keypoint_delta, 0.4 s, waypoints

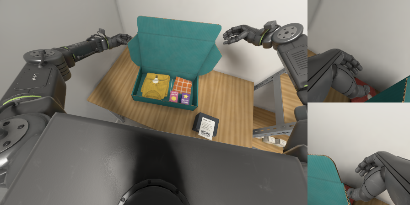R 356 335 493, -75 62 21, 20 -9 98, 37, tips 12 15 104, 18 64 105, 3 64 105, -10 64 102, -23 66 92. L -143 426 606, 98 20 -6, -3 -16 -99, 34, tips 13 -16 104, 18 -63 105, 3 -62 105, -10 -63 102, -23 -65 92. Base. Camera 1490, 0 91 40, 100 0 0

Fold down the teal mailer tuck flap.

R436441498551547521548536511t500500501i500500500m500500500r500500500l500500500 L500500500499499496500501505t499500500i500501500l500500500 B500500500
